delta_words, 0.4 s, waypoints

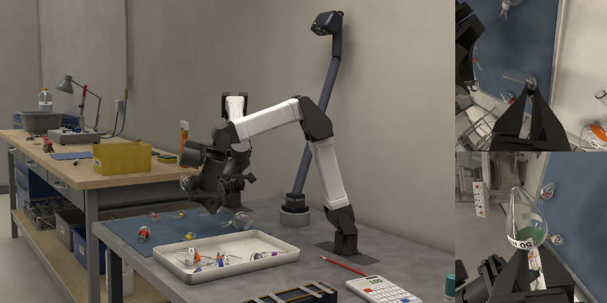R -106 337 1517, -65 51 -57, 13 81 58, 18. L -38 374 1422, -28 86 43, 25 49 -83, 12. Camera 1331, 0 14 99, 100 -1 0

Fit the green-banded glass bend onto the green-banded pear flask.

R right 52 near 22 tipaway 2 ccw 11 tipleft 17 close 3 L right 0 tipaway 0 close 5
